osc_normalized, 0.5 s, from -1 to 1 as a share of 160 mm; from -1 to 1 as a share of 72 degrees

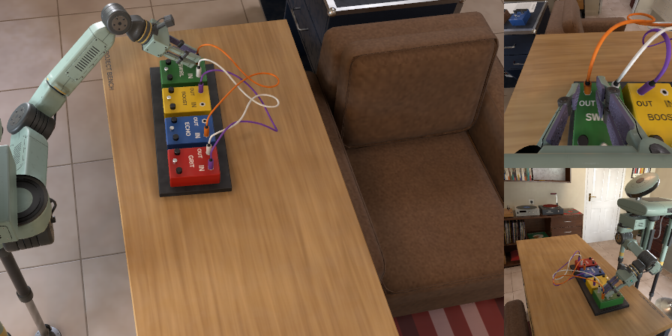R 690 504 98, 79 -6 -61, -8 -100 0, 28. Base. Camera 468 -905 1540, 17 56 -81, 97 -21 6

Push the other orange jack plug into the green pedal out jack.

[-0.426, -0.162, 0.360, 0.012, 0.154, 0.002, 0.54, 0.000, 0.000, 0.000]
